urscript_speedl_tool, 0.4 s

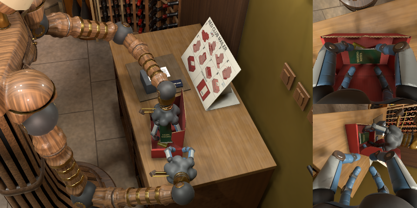R 89 1370 857, 0 50 87, 71 -61 35, 45, tips 0 -33 179, 33 0 178, 0 32 179, -33 0 179. L 38 1459 1058, 0 100 0, -74 0 68, 97, tips 0 58 179, 57 0 179, 1 -59 179, -58 0 179. Base. Camera 2329, 0 77 64, 100 0 0

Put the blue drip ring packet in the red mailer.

speedl(in_tool([0.000, 0.000, -0.001, 0.00, 0.00, 0.00]), a=5) # right
rq_move(196) # right
set_thumb([0.000, 0.000, 0.000]) # right
set_index([0.000, 0.000, 0.000]) # right
set_middle([0.000, 0.000, 0.000]) # right
set_ring([0.000, 0.000, 0.000]) # right
speedl(in_tool([0.046, 0.103, -0.110, 0.00, 0.00, 0.00]), a=5) # left
rq_move(131) # left
set_thumb([0.000, -0.003, 0.000]) # left
set_index([0.000, 0.000, 0.000]) # left
set_middle([0.000, 0.004, 0.000]) # left
set_ring([0.003, 0.000, 0.000]) # left
set_base([0.000, 0.000, 0.000])
